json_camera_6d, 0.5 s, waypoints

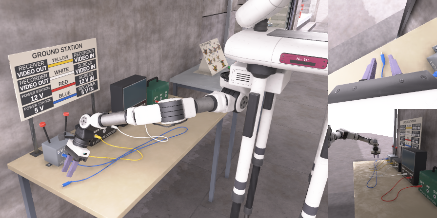R -397 258 1175, -42 91 0, -68 -31 67, 34. Base. Camera 785, 2 -91 -41
{"arm": {"position": [-0.397, 0.258, 1.175], "rotation": [-0.608, -0.277, -0.744, -0.676, -0.311, 0.668], "gripper": 0.034}, "base": [0.000, 0.000, 0.000]}

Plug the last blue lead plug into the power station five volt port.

{"arm": {"position": [-0.402, 0.306, 1.188], "rotation": [-0.597, -0.271, -0.755, -0.690, -0.306, 0.656], "gripper": 0.034}, "base": [0.000, 0.000, 0.000]}
